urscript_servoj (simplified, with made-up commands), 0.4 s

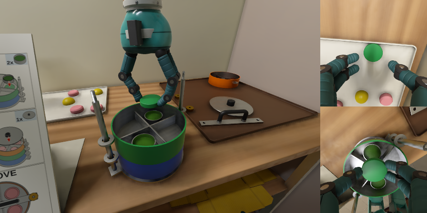R joints 112 1 -88 62 105 -80 158, 391 187 140, 0 -4 -100, 22 -97 4, 38, tips 0 -28 145, 12 27 146, -12 27 146. L joints 83 97 -124 58 -44 58 10, 310 729 70, 0 0 -100, 65 76 0, 52, tips 0 35 146, 12 -34 147, -12 -34 147. Torso joints 480. Base. Head 30 30. Camera 187 45 259, 75 43 -50, 50 -87 0
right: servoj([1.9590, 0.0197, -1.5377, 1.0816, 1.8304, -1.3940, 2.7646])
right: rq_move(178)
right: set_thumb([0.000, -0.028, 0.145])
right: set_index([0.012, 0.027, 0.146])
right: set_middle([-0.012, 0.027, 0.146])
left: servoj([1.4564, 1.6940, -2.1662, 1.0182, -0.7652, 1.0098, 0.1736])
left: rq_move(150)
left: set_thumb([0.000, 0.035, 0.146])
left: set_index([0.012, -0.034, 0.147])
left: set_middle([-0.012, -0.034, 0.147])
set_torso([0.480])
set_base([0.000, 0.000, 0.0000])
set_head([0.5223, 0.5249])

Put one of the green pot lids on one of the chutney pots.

right: servoj([1.9599, 0.0193, -1.5370, 1.0798, 1.8310, -1.3950, 2.7631])
right: rq_move(208)
right: set_thumb([0.000, -0.020, 0.143])
right: set_index([0.012, 0.021, 0.145])
right: set_middle([-0.012, 0.022, 0.145])
left: servoj([1.4231, 1.6766, -2.1624, 0.9849, -0.7300, 0.9977, 0.1711])
left: rq_move(149)
left: set_thumb([0.000, 0.034, 0.145])
left: set_index([0.012, -0.033, 0.146])
set_base([0.000, 0.000, 0.0001])
